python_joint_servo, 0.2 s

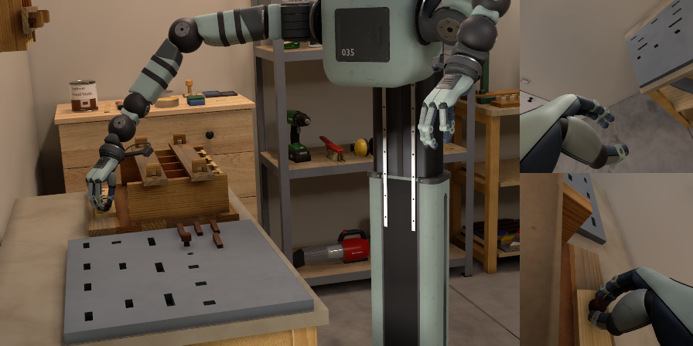R joints 91 61 24 64 -12 -11 -65, 507 -521 47, 3 1 -100, 100 9 3, 16, tips 13 25 104, 20 53 106, 5 53 105, -9 36 47. L joints 152 22 -25 119 -19 2 -40, 473 346 270, 0 0 -100, -98 19 0, 35, tips 13 -16 104, 20 -63 105, 5 -63 105, -8 -34 55. Torso joints 832. Base. Camera 1725 906 540, -77 -59 -23, -60 80 -5
right.servo_j([1.595, 1.061, 0.410, 1.122, -0.201, -0.193, -1.138])
right.gripper.move(0.016)
right.move_thumb(0.013, 0.025, 0.104)
right.move_index(0.020, 0.053, 0.106)
right.move_middle(0.005, 0.053, 0.105)
right.move_ring(-0.009, 0.036, 0.047)
left.servo_j([2.655, 0.386, -0.437, 2.076, -0.335, 0.027, -0.705])
left.gripper.move(0.035)
left.move_thumb(0.013, -0.016, 0.104)
left.move_index(0.020, -0.063, 0.105)
left.move_middle(0.005, -0.063, 0.105)
left.move_ring(-0.008, -0.034, 0.055)
torso.move(0.832)
base.move(0.000, 0.000, 0.000)

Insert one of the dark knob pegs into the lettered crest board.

right.servo_j([1.561, 1.049, 0.422, 1.097, -0.218, -0.195, -1.125])
right.gripper.move(0.001)
right.move_thumb(0.014, 0.032, 0.102)
right.move_index(0.019, 0.048, 0.104)
right.move_middle(0.005, 0.051, 0.104)
left.servo_j([2.654, 0.385, -0.435, 2.075, -0.334, 0.027, -0.703])
left.gripper.move(0.034)
left.move_index(0.020, -0.062, 0.105)
